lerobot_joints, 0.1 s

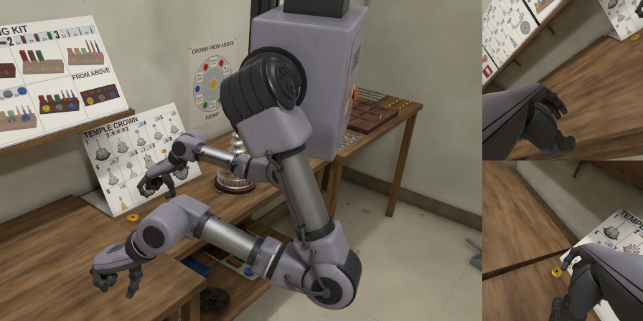R joints 0 -5 97 7 -60 -13, 478 -204 99, 0 7 -100, 98 20 1, 31, tips 16 15 111, 24 78 113, 5 43 74, -11 40 66, -27 38 60. L joints -34 4 138 0 -63 0, 297 288 197, 6 6 -100, -100 5 -5, 40, tips 15 -19 124, 23 -75 125, 5 -74 125, -11 -40 66, -27 -38 59. Torso joints 660. Base. Camera -163 915 888, 28 -85 -45, -94 -33 5
{"right_j1.pos": -0.5, "right_j2.pos": -5.2, "right_j3.pos": 97.0, "right_j4.pos": 6.9, "right_j5.pos": -60.4, "right_j6.pos": -13.4, "right_grip.pos": 32, "right_thumb_x.pos": 15.5, "right_thumb_y.pos": 15.0, "right_thumb_z.pos": 111.3, "right_index_x.pos": 23.7, "right_index_y.pos": 78.4, "right_index_z.pos": 112.8, "right_middle_x.pos": 5.0, "right_middle_y.pos": 43.5, "right_middle_z.pos": 73.5, "right_ring_x.pos": -11.3, "right_ring_y.pos": 39.9, "right_ring_z.pos": 66.4, "right_little_x.pos": -27.1, "right_little_y.pos": 37.8, "right_little_z.pos": 59.6, "left_j1.pos": -34.2, "left_j2.pos": 4.3, "left_j3.pos": 137.5, "left_j4.pos": -0.2, "left_j5.pos": -63.2, "left_j6.pos": 0.0, "left_grip.pos": 42, "left_thumb_x.pos": 14.7, "left_thumb_y.pos": -19.3, "left_thumb_z.pos": 124.3, "left_index_x.pos": 23.0, "left_index_y.pos": -74.6, "left_index_z.pos": 125.3, "left_middle_x.pos": 5.0, "left_middle_y.pos": -74.1, "left_middle_z.pos": 125.1, "left_ring_x.pos": -11.3, "left_ring_y.pos": -40.1, "left_ring_z.pos": 65.8, "left_little_x.pos": -27.1, "left_little_y.pos": -37.7, "left_little_z.pos": 59.4, "t1.pos": 659.6, "forward.pos": 0.0, "left.pos": 0.0, "turn_left.pos": 0.0}

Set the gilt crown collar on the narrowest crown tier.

{"right_j1.pos": 8.4, "right_j2.pos": -5.5, "right_j3.pos": 81.4, "right_j4.pos": 6.8, "right_j5.pos": -53.1, "right_j6.pos": -16.7, "right_grip.pos": 31, "right_thumb_x.pos": 15.5, "right_thumb_y.pos": 15.0, "right_thumb_z.pos": 108.3, "right_index_x.pos": 23.7, "right_index_y.pos": 77.4, "right_index_z.pos": 109.8, "right_middle_x.pos": 5.0, "right_middle_y.pos": 43.5, "right_middle_z.pos": 74.6, "right_ring_x.pos": -11.3, "right_ring_y.pos": 40.0, "right_ring_z.pos": 64.6, "right_little_x.pos": -27.1, "right_little_y.pos": 36.8, "right_little_z.pos": 59.7, "left_j1.pos": -34.2, "left_j2.pos": 4.4, "left_j3.pos": 137.5, "left_j4.pos": -0.1, "left_j5.pos": -63.2, "left_j6.pos": 0.1, "left_grip.pos": 42, "left_thumb_x.pos": 14.8, "left_thumb_y.pos": -19.3, "left_thumb_z.pos": 124.4, "left_index_x.pos": 22.9, "left_index_y.pos": -74.6, "left_index_z.pos": 125.2, "left_middle_x.pos": 5.0, "left_middle_y.pos": -74.2, "left_middle_z.pos": 125.1, "left_ring_x.pos": -11.5, "left_ring_y.pos": -40.0, "left_ring_z.pos": 65.9, "left_little_x.pos": -27.5, "left_little_y.pos": -38.0, "left_little_z.pos": 58.5, "t1.pos": 659.6, "forward.pos": 0.0, "left.pos": 0.0, "turn_left.pos": 0.0}
